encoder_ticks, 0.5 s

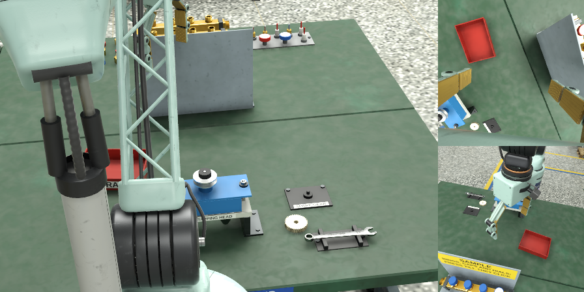R joints 61 35 92 0 54 -62, 419 -712 293, 0 0 -100, 0 -100 0, 176. Torso joints 156. Base. Camera -451 709 1137, 37 -74 -57, -90 -43 -3
2747,2441,3091,2051,2659,1347,176,156,0,0,2048

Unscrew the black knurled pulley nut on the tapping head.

2746,2441,3092,2048,2659,1350,176,156,124,79,1953
